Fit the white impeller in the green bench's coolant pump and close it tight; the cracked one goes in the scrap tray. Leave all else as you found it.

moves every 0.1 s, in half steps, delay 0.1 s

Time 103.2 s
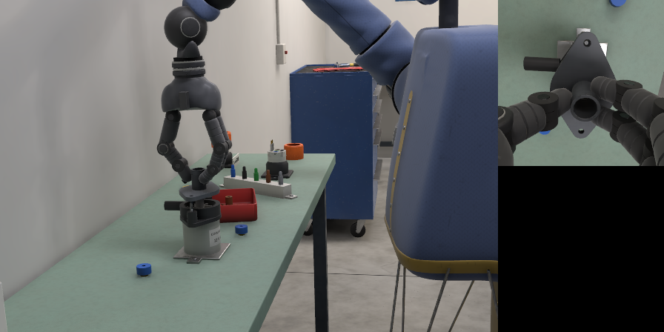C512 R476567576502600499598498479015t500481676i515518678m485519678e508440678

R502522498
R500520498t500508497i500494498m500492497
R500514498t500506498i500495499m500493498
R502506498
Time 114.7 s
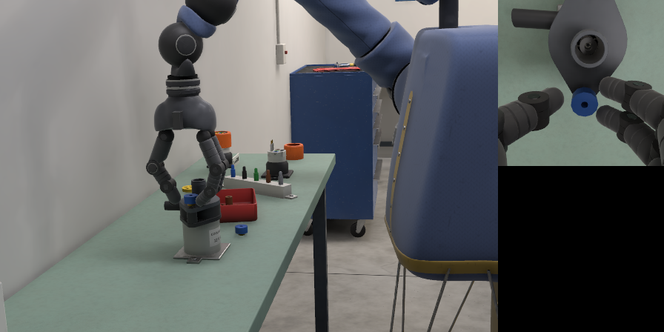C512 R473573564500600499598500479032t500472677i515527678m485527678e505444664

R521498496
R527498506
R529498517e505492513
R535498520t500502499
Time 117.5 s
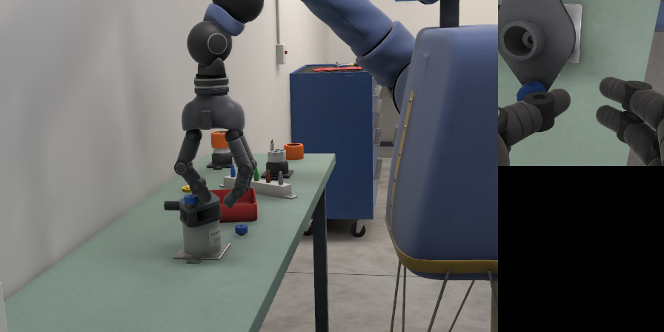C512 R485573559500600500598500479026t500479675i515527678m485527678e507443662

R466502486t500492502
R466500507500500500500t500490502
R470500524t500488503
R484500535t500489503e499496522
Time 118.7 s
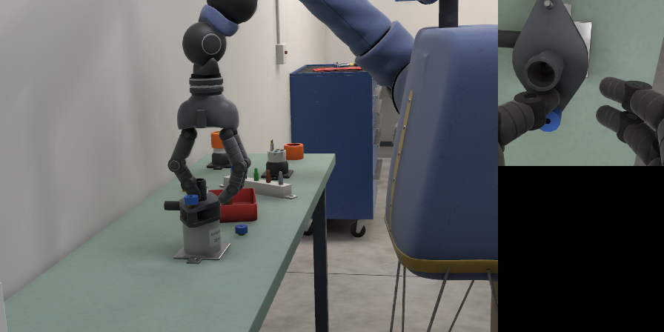C512 R484574566500600499598500479034t500470677i515527678m485527678e506442667

R507500459t500504499
R493500458e500506461
R483502464t500496501
R471500473t500493502
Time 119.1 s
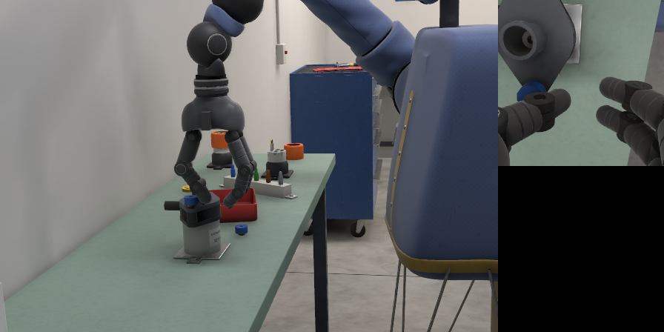C512 R485574559500600500598500479025t500479674i515527678m485527678e507443662

R464500486t500491502
R466500507t500490503
R472500525t500489503
R484500535t500490503
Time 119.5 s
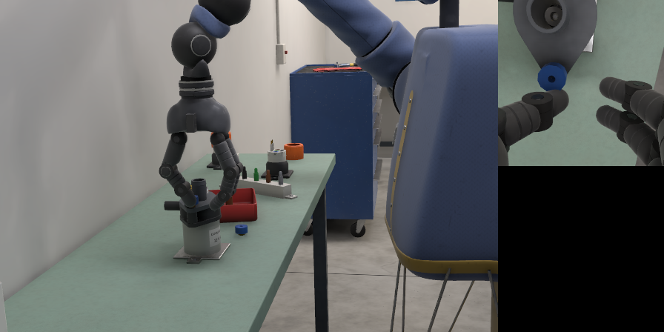C512 R479574557500600499598500480029t500476676i515527678m485527678e506444658

R499502541t500493502
R508500539t500499500
R513498536t500503499
R524498532t500505499e506492528
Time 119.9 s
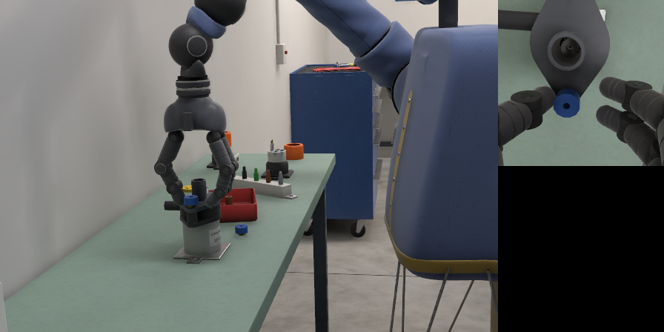C512 R477574564500600499598500479040t500464678i515527678m485527678e505444664

R534498522t500505499
R537498498t500505499
R534498477
R520500476
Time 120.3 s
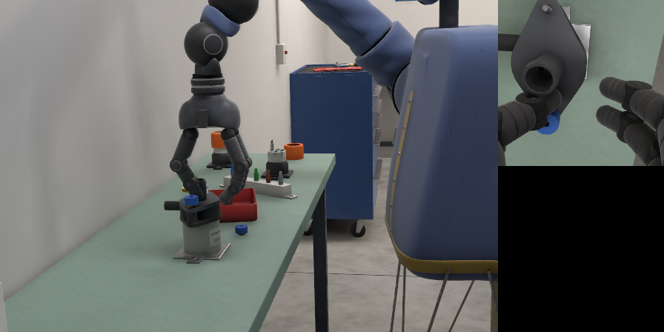C512 R485574566500600499598500479033t500471677i515527678m485527678e507442668

hold
hold
hold
R498498481
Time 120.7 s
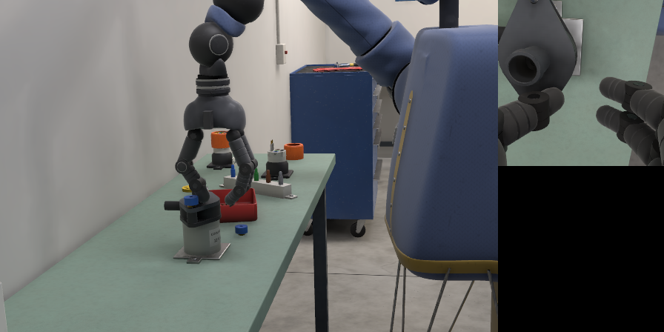C512 R486574565500600500598500479032t500472676i515527678m485527678e507442667

R493498466
R489498455t500497501
R485502456t500493502
R471502465t500491503
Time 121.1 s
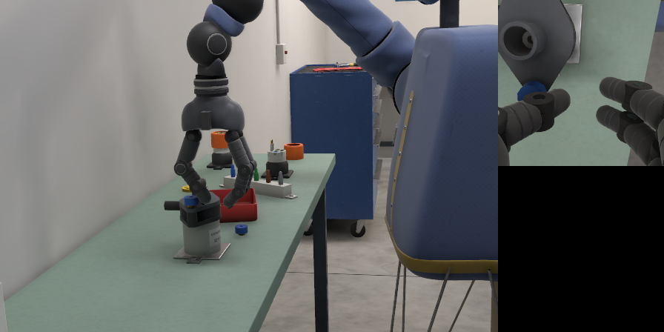C512 R484574558500600500598500479027t500477675i515527678m485527678e506443660

R462500477t500490502e498508473
R464498504t500491502
R475498529t500497501
R494498538t500502500
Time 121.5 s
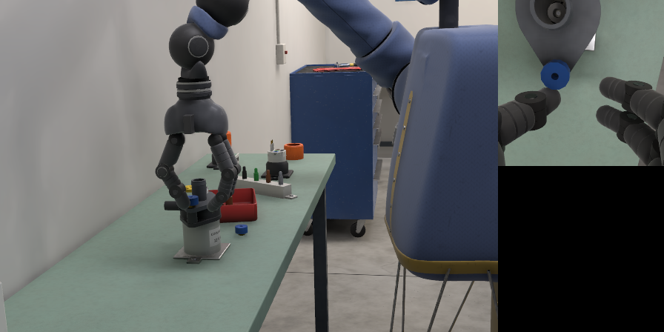C512 R477574558500600500598500479036t500468677i515527678m485527678e506444659

R509498535t500504499
R513498536t500506498
R513498536t500510498
R524498532t500511497
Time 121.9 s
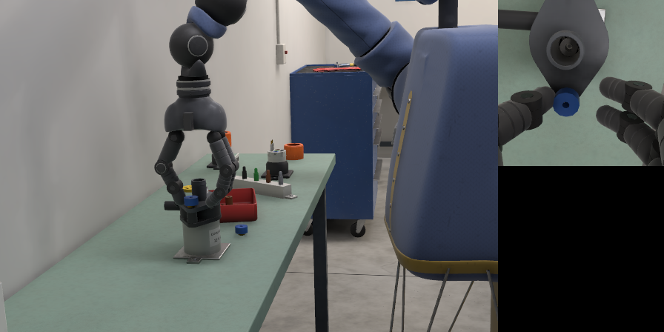C512 R477574564500600499598500479039t500465678i515527678m485527678e506443664

R536498524t500510498e505492522
R539498498t500507498
R533498472t500501500
R517500459t500497501
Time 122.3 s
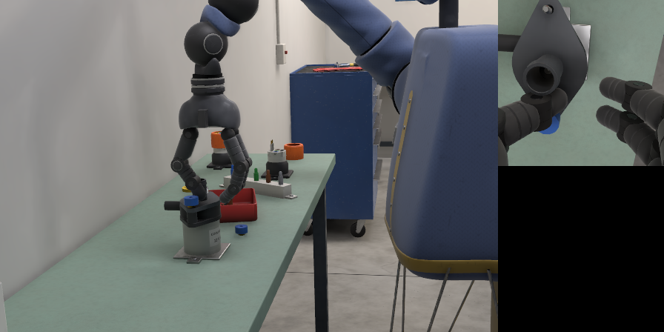C512 R485574566500600499598500479029t500476675i515527678m485527678e507442667

R501500459t500496501
R493498459
R486500460t500492502
R473500465t500490503
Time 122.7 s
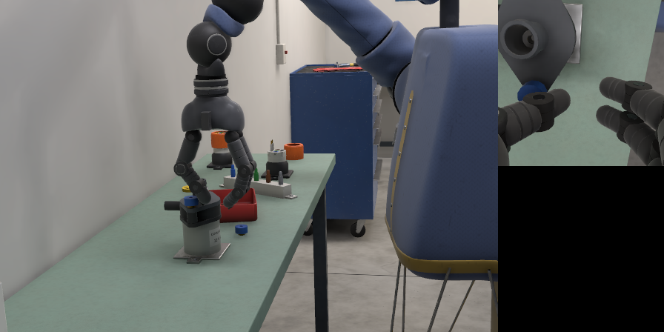C512 R485573559500600500598500479026t500478675i515527678m485527678e507443662

R462502477t500490503e498508473
R462500504t500491502e498504498
R473498529t500497501
R496496538t500502499
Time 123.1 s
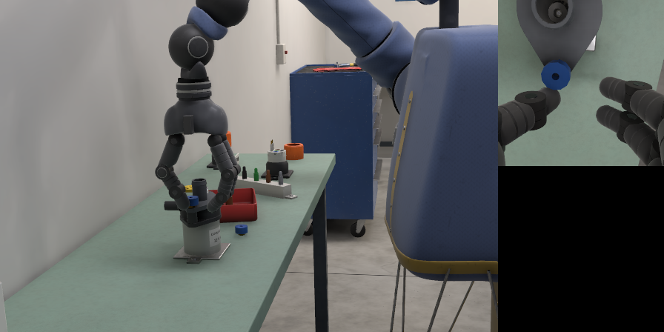C512 R477574557500600500598500479036t500468677i515527678m485527678e507444657

R511496535t500504499
R513498534t500506498
R513498536t500510498
R523498534t500512498
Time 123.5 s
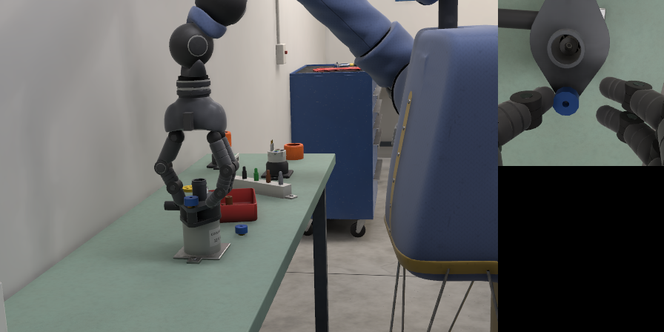C512 R477574564500600499598500479040t500464678i515527678m485527678e506443664

R536498524t500511498
R539498498t500508498
R532500474t500501500e503498476
R517500461t500496501
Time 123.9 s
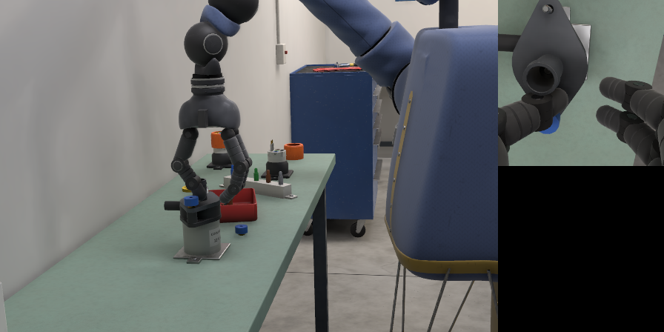C512 R484574567500600499598500479028t500476675i515527678m485527678e507442669

R503498458
R493498458t500495501
R484500460t500492502
R471500465t500491502
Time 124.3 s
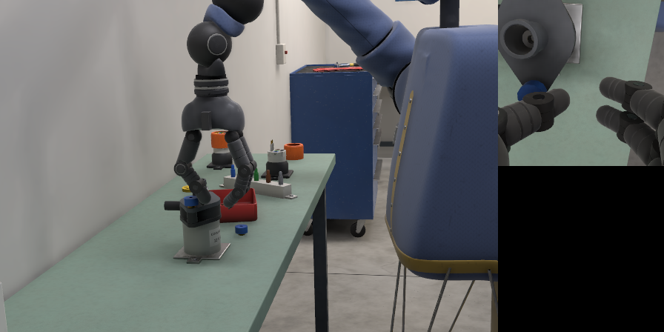C512 R484574558500600500598500479027t500477675i515527678m485527678e507443660

R462502477t500490503
R464500504t500491502
R475498529t500497501e498498520
R496496538t500502499
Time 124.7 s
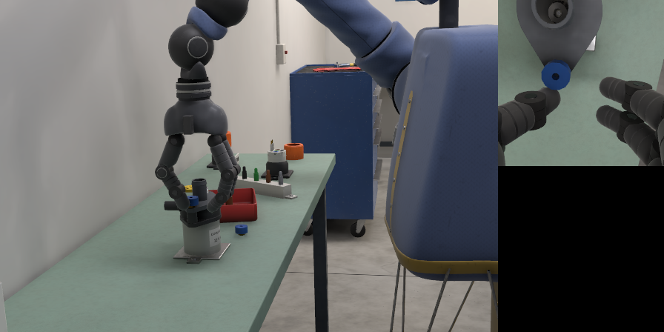C512 R477574557500600500598500479037t500468677i515527678m485527678e506445657

R511496535t500504499
R513498534t500507499
R509498535t500510498
R496498526t500512498
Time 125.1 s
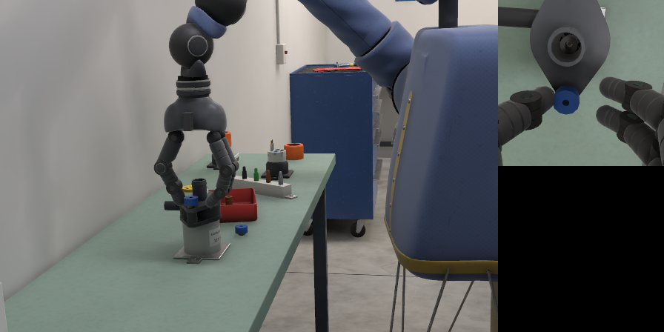C512 R477574564500600499598500479040t500464678i515527678m485527678e506443664

R486498509t500511497
R480498489t500507498
R478498479502496500500t500499500
R488498481502466500500t500496501e512494472
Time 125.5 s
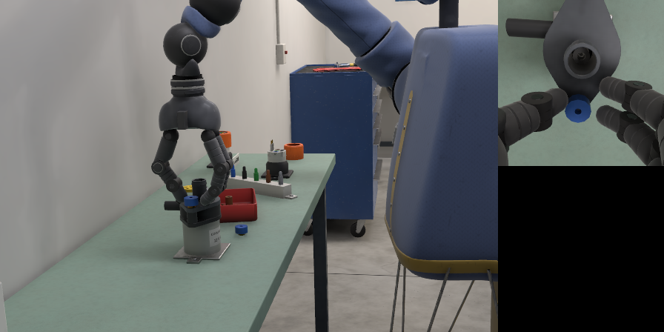C512 R474574565500600499598500479028t500476675i515527678m485527678e506443666

R498498489500436500500e524480477
R503496497500422502500
R502496498500424502500
R502500498500452502500
